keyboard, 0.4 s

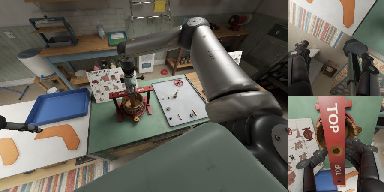R -84 534 454, 0 100 -1, 26 -1 -97, 38, tips 0 -28 144, 23 28 146, 0 28 146, -23 28 146. L -475 376 81, -16 98 -14, 77 21 60, 126, tips 0 76 145, 23 -74 147, 0 -74 147, -23 -74 147. Base. Head -24 52. Camera 1593, 1 79 61, 100 -1 0

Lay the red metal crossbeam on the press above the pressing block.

R> a1 f4 x15
